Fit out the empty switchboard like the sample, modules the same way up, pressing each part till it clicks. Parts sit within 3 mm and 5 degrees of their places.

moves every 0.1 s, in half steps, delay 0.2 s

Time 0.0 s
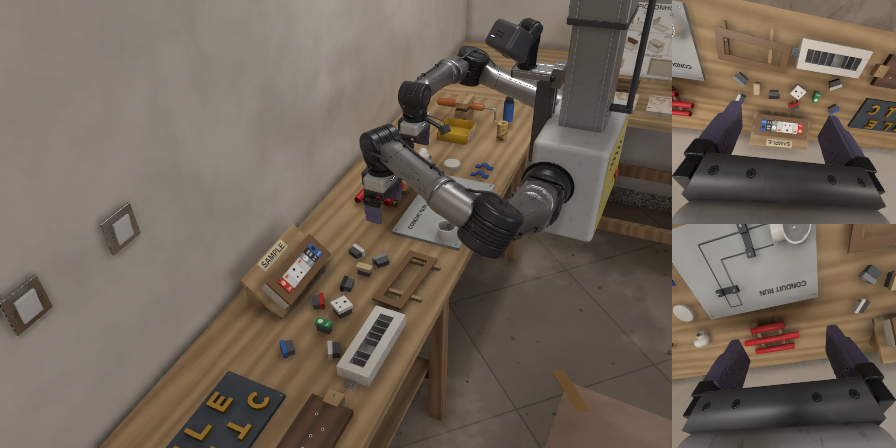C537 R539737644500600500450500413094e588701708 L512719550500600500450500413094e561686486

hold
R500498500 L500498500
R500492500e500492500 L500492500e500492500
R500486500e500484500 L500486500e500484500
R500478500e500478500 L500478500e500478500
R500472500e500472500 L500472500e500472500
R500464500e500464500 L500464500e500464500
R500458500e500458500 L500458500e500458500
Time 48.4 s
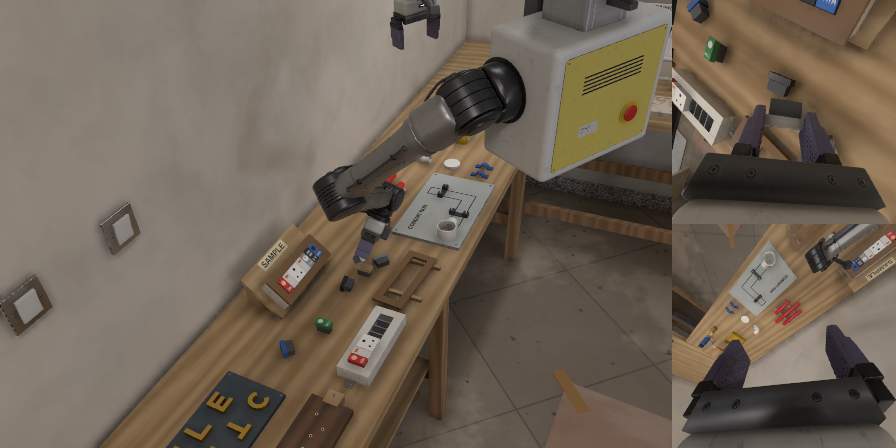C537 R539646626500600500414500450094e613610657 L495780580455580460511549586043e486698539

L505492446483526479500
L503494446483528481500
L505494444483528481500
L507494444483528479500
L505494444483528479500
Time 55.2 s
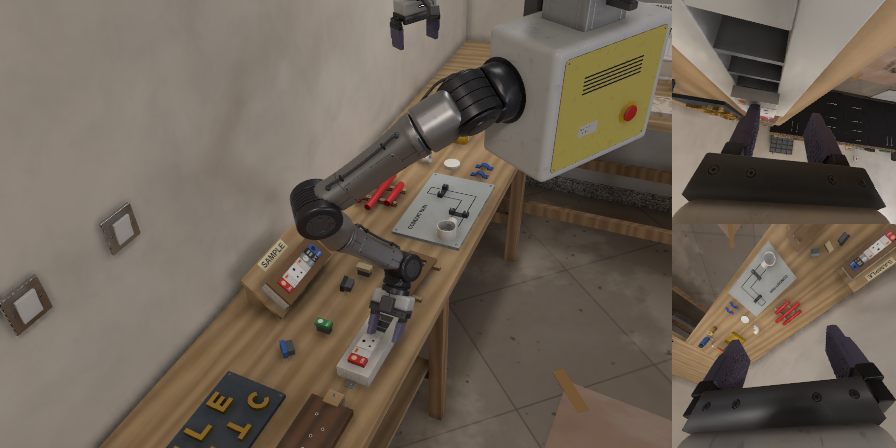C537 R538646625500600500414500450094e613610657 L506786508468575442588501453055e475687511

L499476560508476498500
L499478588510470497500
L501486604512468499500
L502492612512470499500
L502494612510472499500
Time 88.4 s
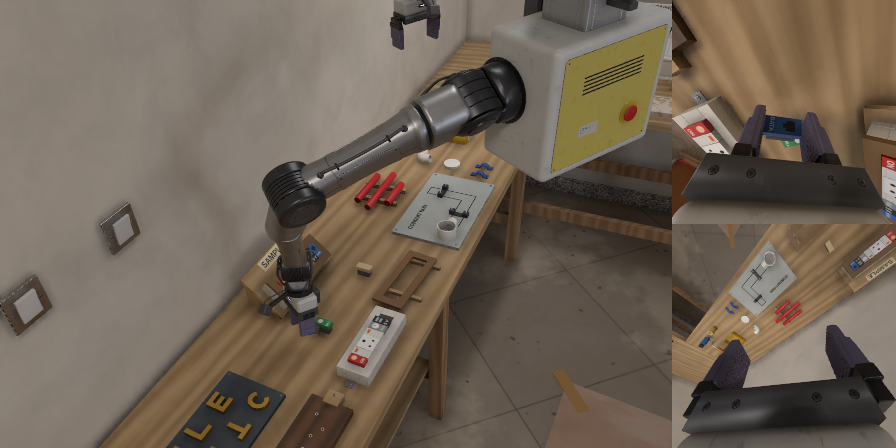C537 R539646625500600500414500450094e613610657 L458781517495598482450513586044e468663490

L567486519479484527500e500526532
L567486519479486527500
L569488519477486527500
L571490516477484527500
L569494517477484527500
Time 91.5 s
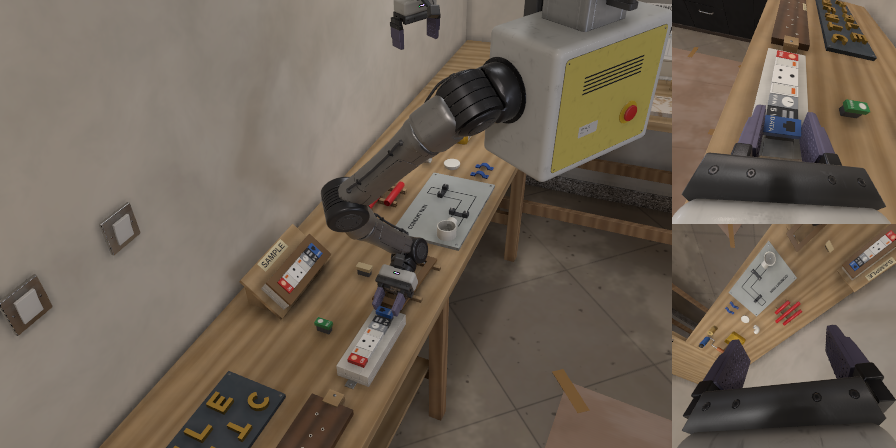C537 R539646626500600500414500450094e613610657 L508784529457538418412500547044e489702534

L500510498
hold
hold
hold
hold
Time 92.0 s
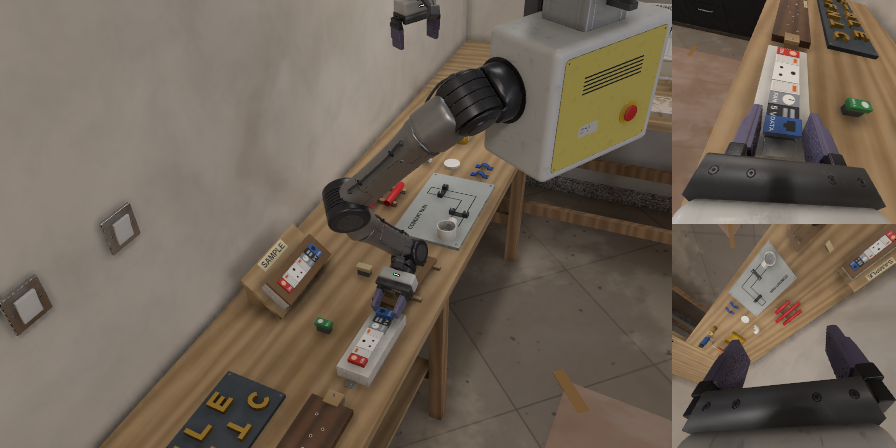C537 R539646626500600500414500450094e613610657 L508785529457539419412500547055e490703534

L500498500
L498482498506500498500
L498468496510500493500
L496466494514500493500
L502474492514500493500
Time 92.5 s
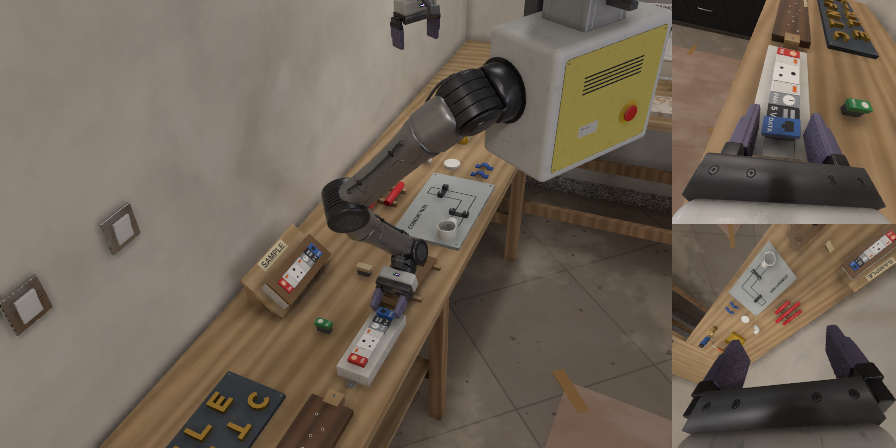C537 R539646626500600500414500450094e613610657 L508784529457540419412500547056e488702533

L517486485510500493500
L531496480
L535504480
L529510484500500500500
L516516491
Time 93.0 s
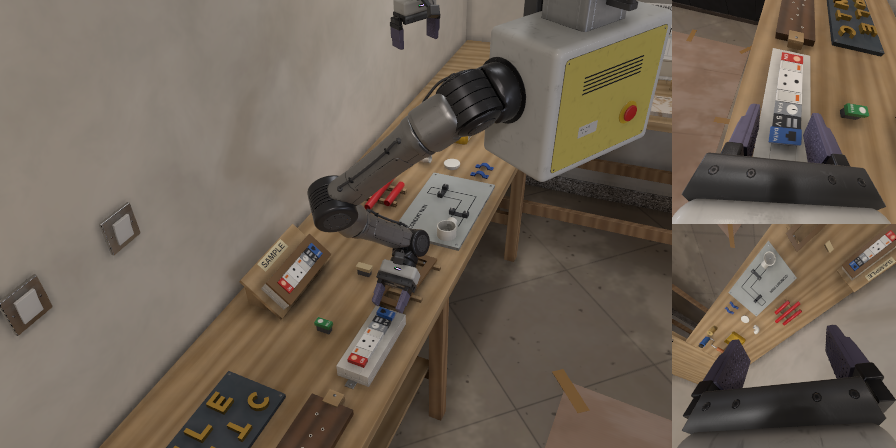C537 R539646625500600500414500450094e613610657 L511779526459550424412500547056e483697528

L506522498
L500526500
L500524500
L500522500
L502522502
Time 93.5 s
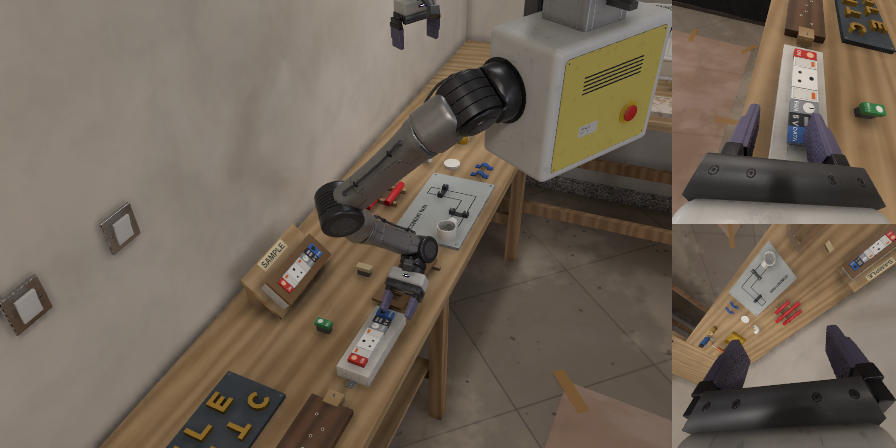C537 R539646626500600500414500450094e613610657 L515783523459550424412500547055e486701528

L504522502
hold
hold
hold
L506502496
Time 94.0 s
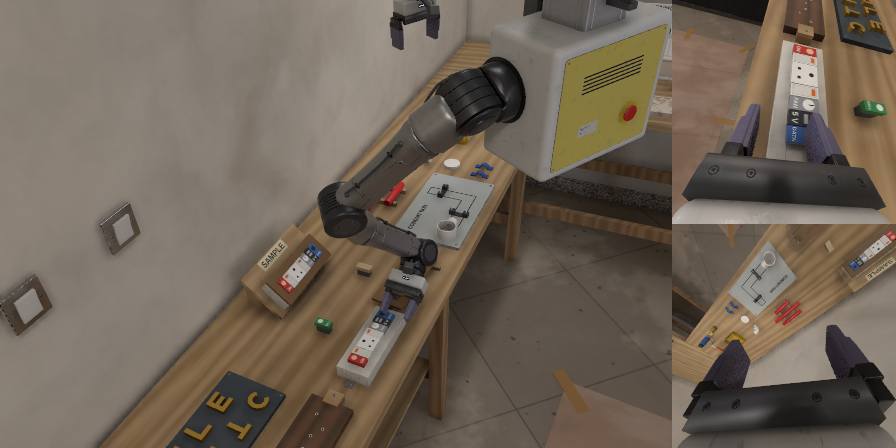C537 R538646626500600500414500450094e613610657 L514785524458549424412497547056e488702529

L506492500504500492538
L503478510511500487500
L499466528521502485500e464460492
L502468542529502480500e464456492
L507476552533502480500e468462492
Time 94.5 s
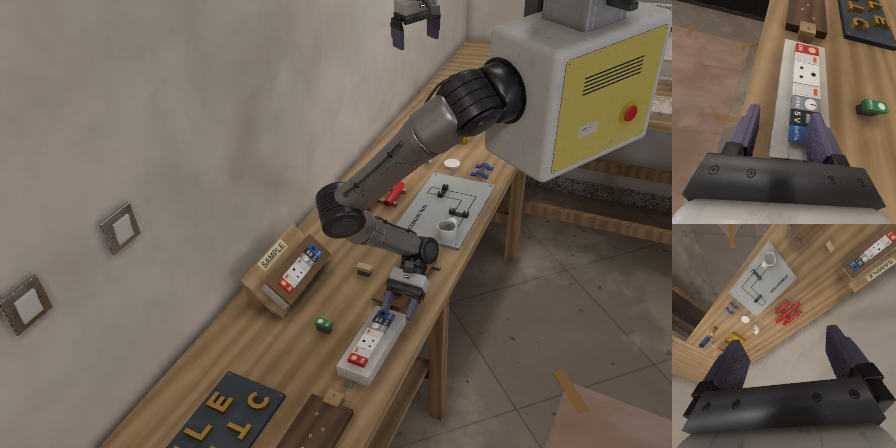C537 R539646625500600500414500450094e613610657 L515783524460553426412499547058e485700527

L509484558535502480500
L507488564535502480500
L507492568535504480500
L508498570535504480500
L509502568535502478500
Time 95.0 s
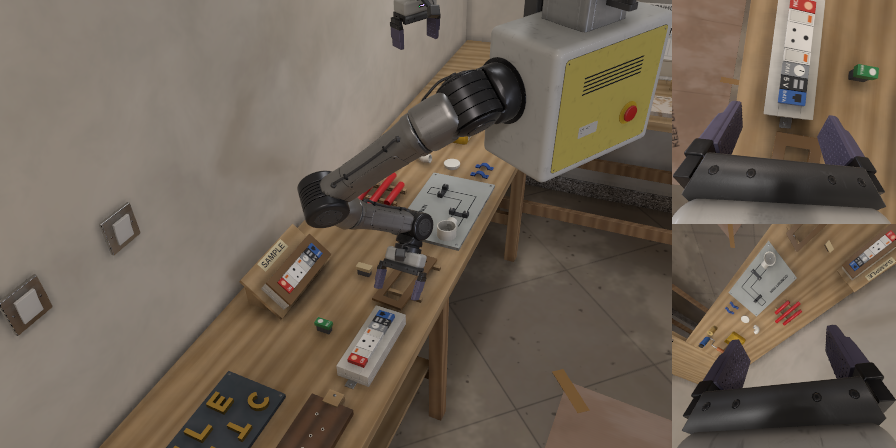C537 R539646626500600500414500450094e613610657 L517777538470579446413500549094e478691525

L507504568533502478500
L507506562533502480500
L507508556535502482500
L508512542533502482500
L506512534529502482500
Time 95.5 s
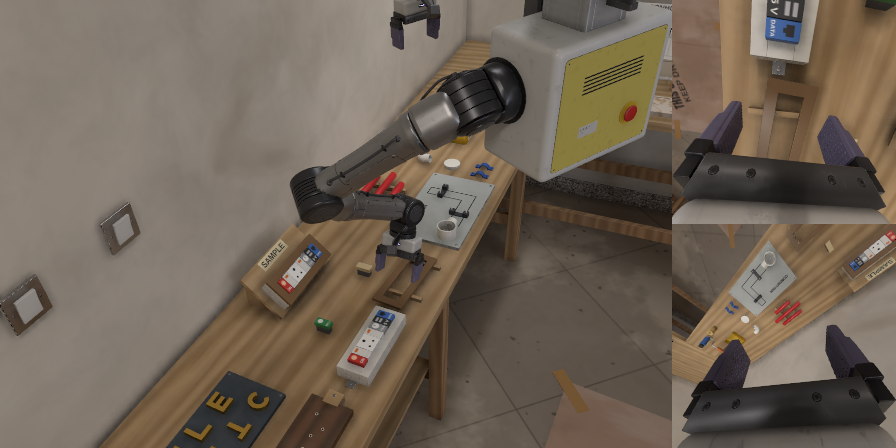C537 R539646626500600500414500450094e613610657 L519777556485595474414501551094e475687523

L503510518517502489500
L500504506508502496500
hold
hold
L511512515504498498500
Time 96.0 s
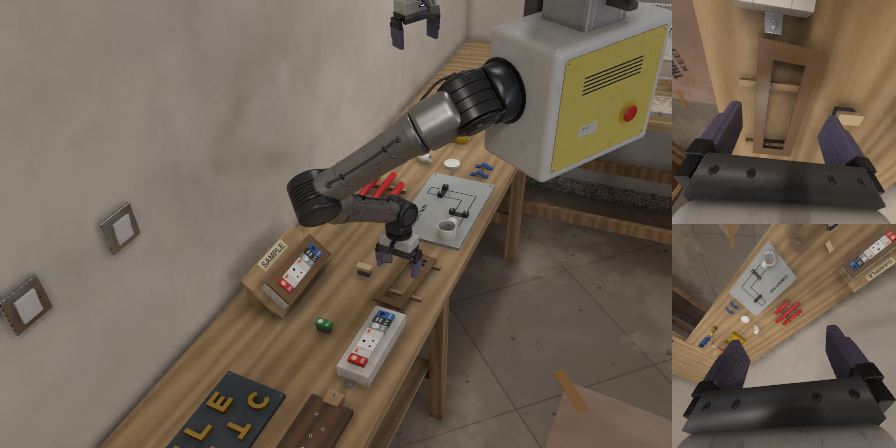C537 R539646625500600500414500450094e613610657 L520779563496600494415500553094e474686519

L520526529506498496500e513518527
L526542539508500496500
L522550537508500496500
L515554521
L506550508
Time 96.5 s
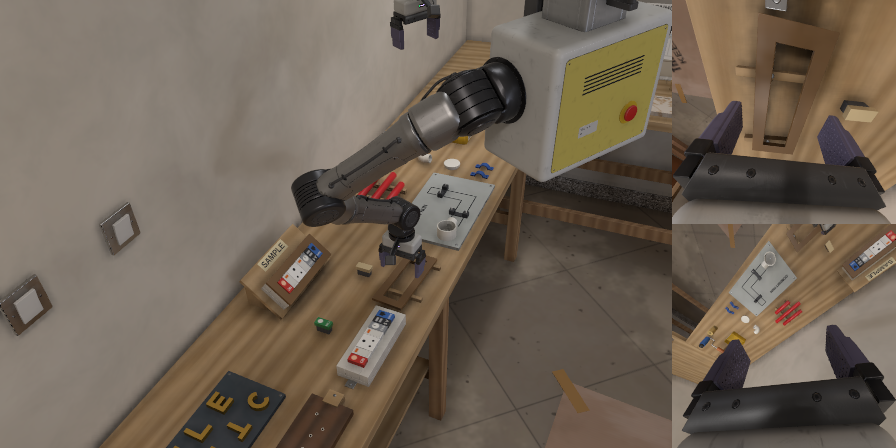C537 R539646626500600500414500450094e613610657 L523784568498600498415500553094e476689523

L500540500
L500530500
L500516500
L500506500
hold
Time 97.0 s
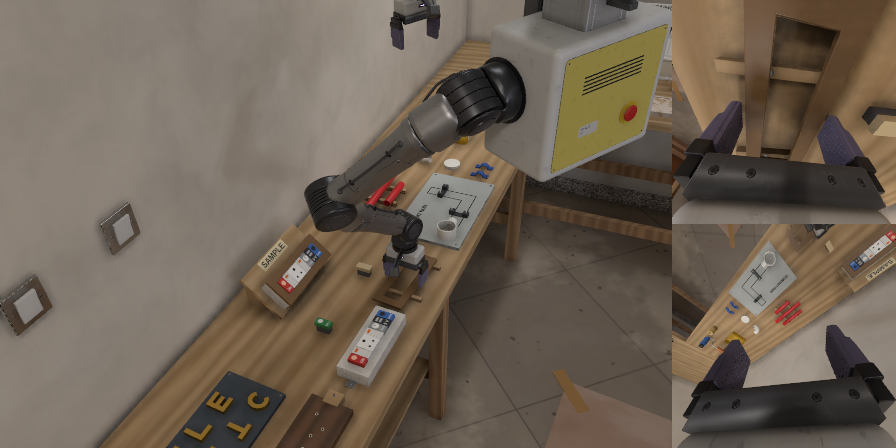C537 R539646625500600500414500450094e613610657 L525796571500600499415500552094e482696527

L500500500502500500484
hold
L500500500500500500500
hold
hold
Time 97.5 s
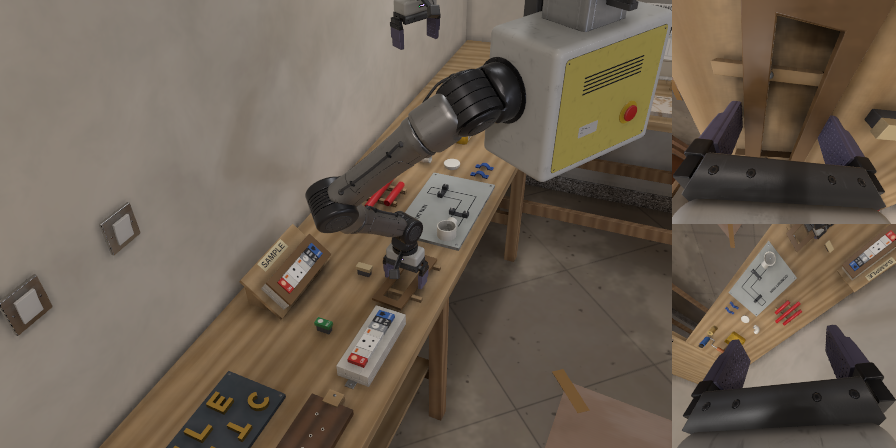C537 R539646625500600500414500450094e613610657 L525797571500600500415500552090e482696527

hold
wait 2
L495476490
L491454478
L478442457500498500500
L471446435
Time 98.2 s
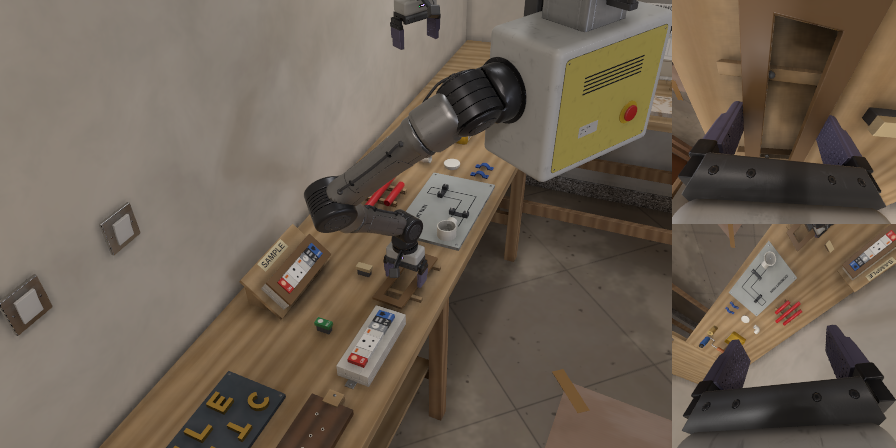C537 R539646626500600500414500450094e613610657 L525793570500600500415500552089e481695526

L466454418500496500500
L463464410e470446427
L461474408
L459482406500498500500
L459488404500496500500
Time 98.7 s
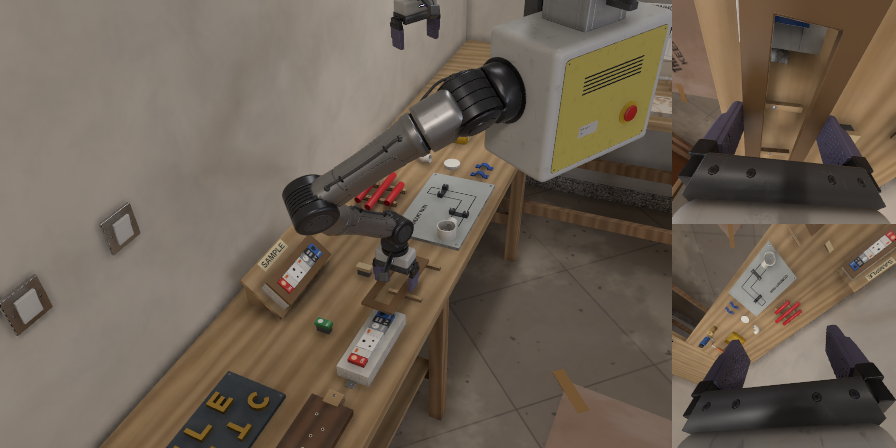C537 R539646625500600500414500450094e613610657 L516781551500600500414499551089e473683509

L459492402
L459498406500498500500
L461504408498498498500
L464510418500496500500
L468514432500496500500
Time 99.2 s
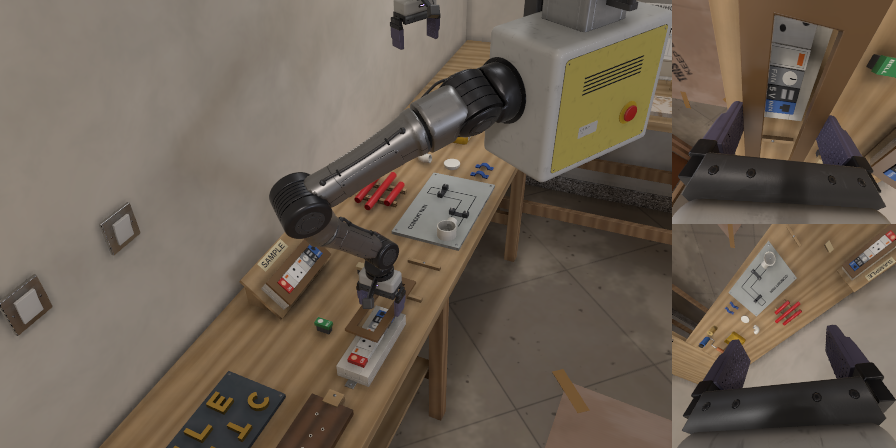C537 R539646625500600500414500450094e613610657 L505779526500600501413500549089e470670491

L477520449
L486524469
L493516486
L500506496
L500500500
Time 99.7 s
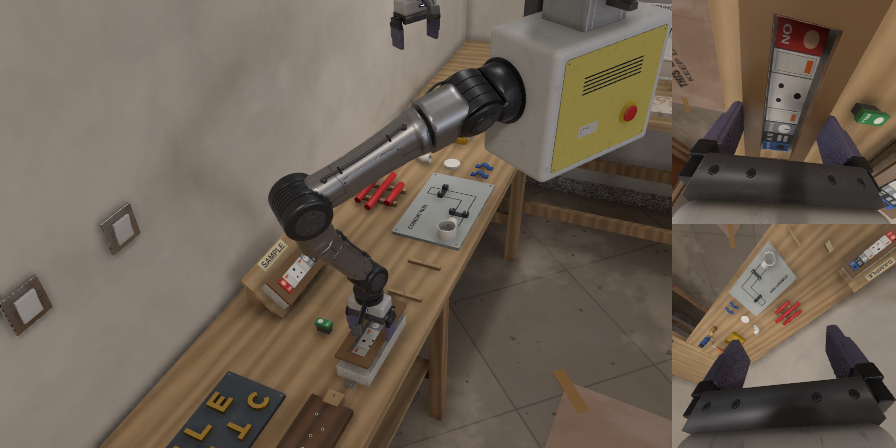C537 R539646626500600500414500450094e613610657 L499784512500600500412500547089e471666484

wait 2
L500508502
L500514502
L500516502
L498514500
L498514500
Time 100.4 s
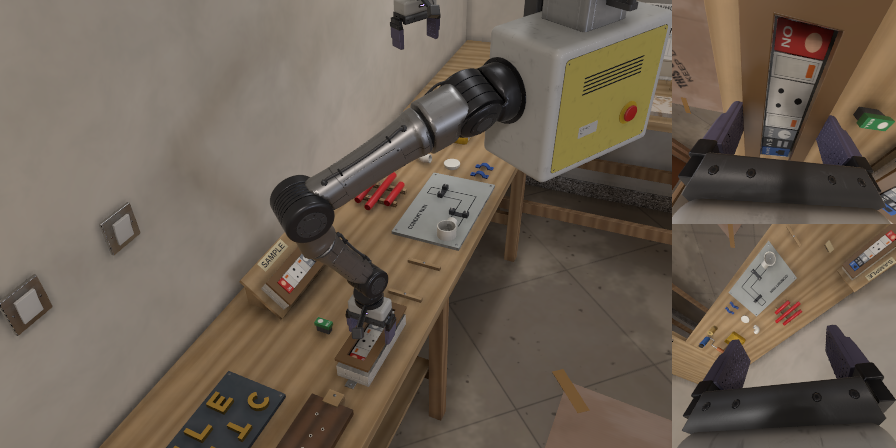C537 R539646626500600500414500450094e613610657 L499786512500600500412500547089e471667485

L500514500
hold
hold
hold
L500508500
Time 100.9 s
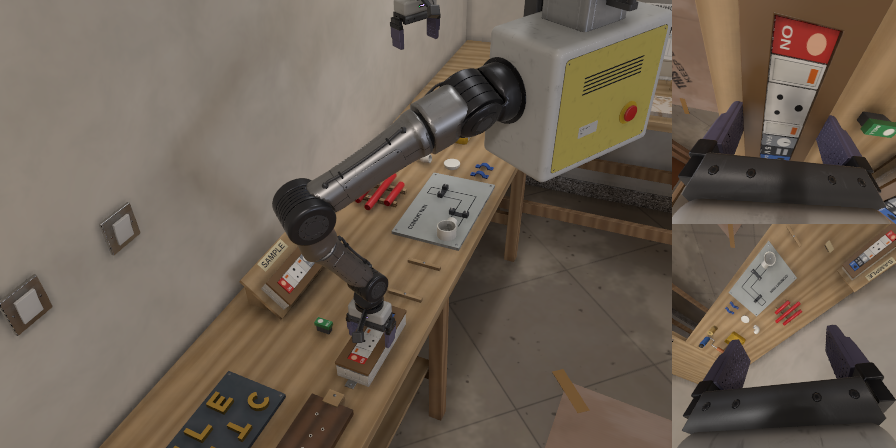C537 R539646625500600500414500450094e613610657 L499789512500600500412500547089e472670486

L500516500
L500520500
L500520500
L500524500
L500526500
L500526502
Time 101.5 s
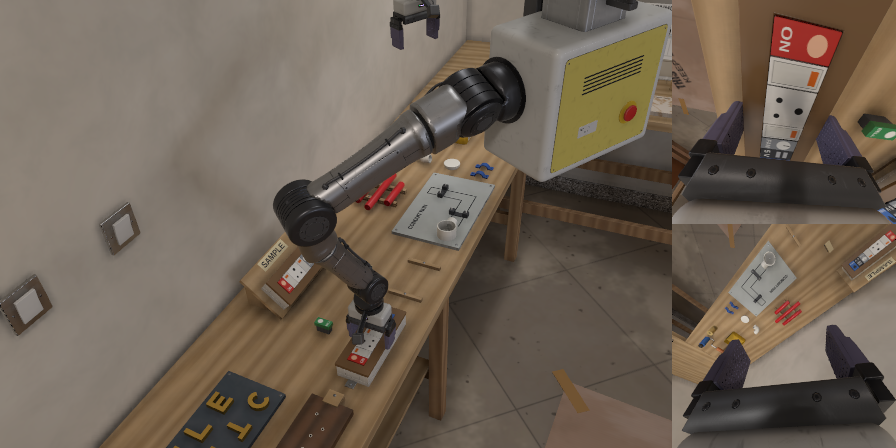C537 R538646625500600500414500450094e613610657 L499790512500600500412500547089e472671486

hold
L500518502e501510512
L500508502e498502508
L500500502e498498504
L500496502e498496500
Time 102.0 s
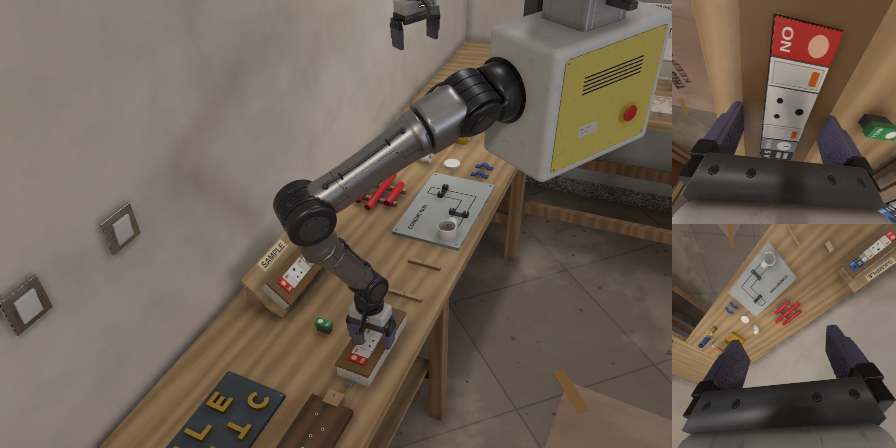C537 R539646625500600500414500450094e613610657 L499791512500600500412500547089e472671487

L500494502e498494500
hold
hold
hold
L500494502500500498510
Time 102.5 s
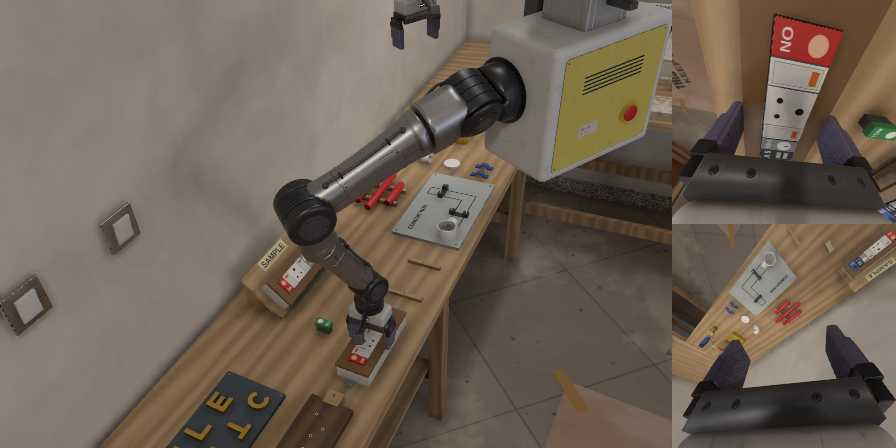C537 R539646625500600500414500450094e613610657 L499791512500600500412500547089e472671487

hold
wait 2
L500496500
hold
L500498498
L500478500
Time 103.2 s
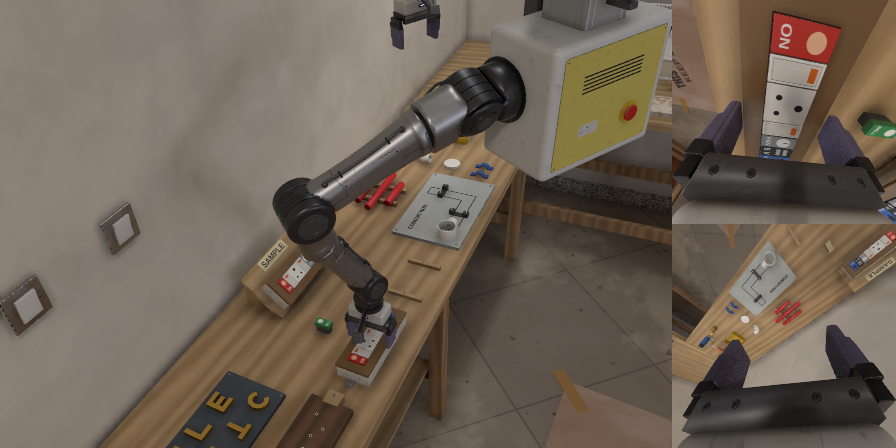C537 R539646626500600500414500450094e613610657 L499790512500600500412500547094e472670487

L500456500
L498436498
L500424498
L500422500
L500426500
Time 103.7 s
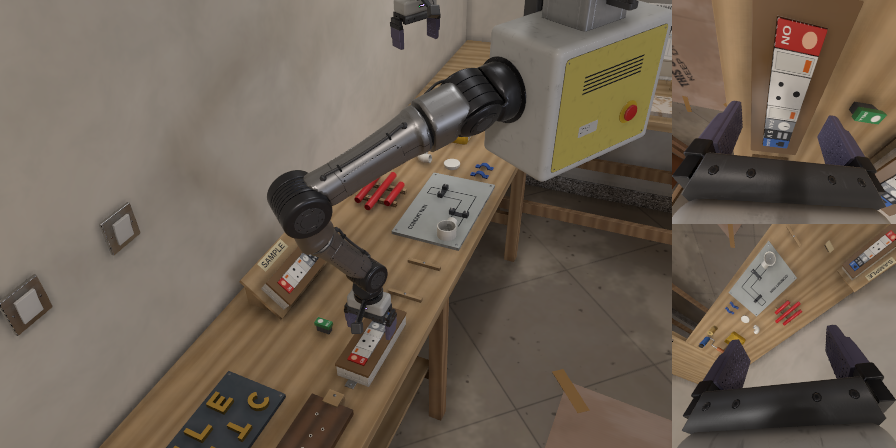C537 R539646626500600500414500450094e613610657 L499780512501600500412500547094e471664484

L500436500
L500450500
L500472500
L500490502
hold
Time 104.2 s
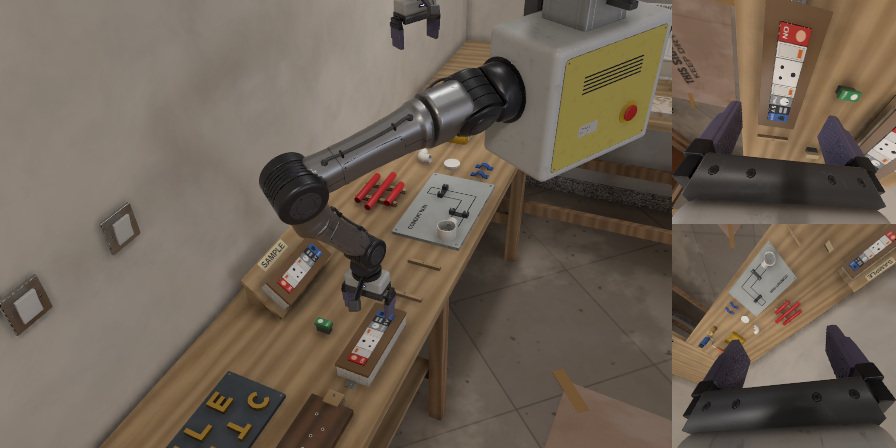C537 R539646625500600500414500450094e613610657 L499763512501600500412500547094e470650476

hold
hold
hold
hold
hold
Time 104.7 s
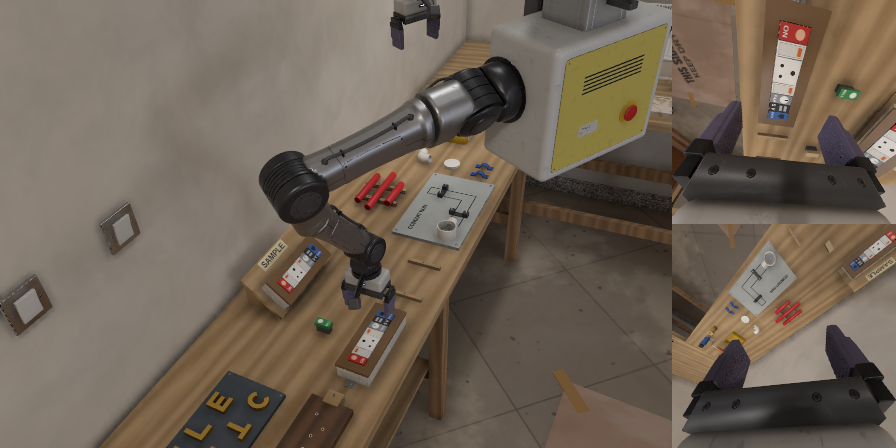C537 R539646626500600500414500450094e613610657 L499762512501600500412500547094e471649475

hold
hold
hold
hold
hold
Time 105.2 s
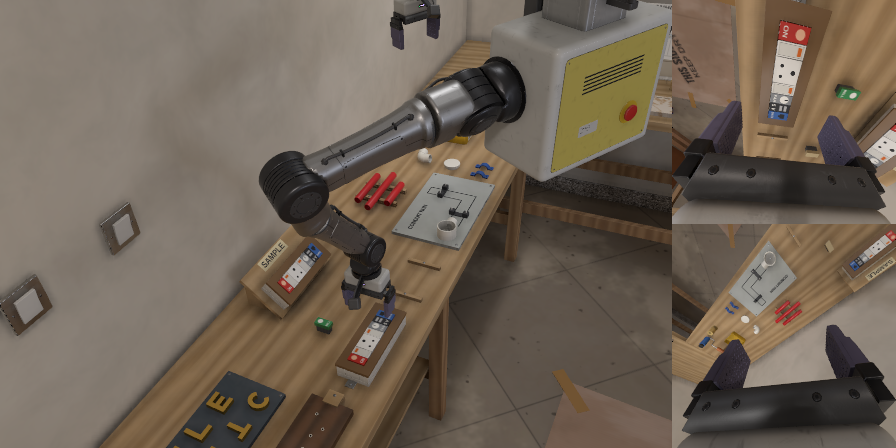C537 R539646626500600500414500450094e613610657 L499762512501600500412500547094e470649475

done
